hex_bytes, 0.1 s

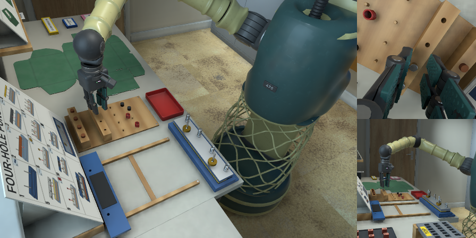R -214 657 701, 0 100 -1, -71 0 -71, 24. Base. Camera 756, 8 70 71, 99 -11 0

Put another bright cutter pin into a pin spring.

8037FA891800800800C9F800800800
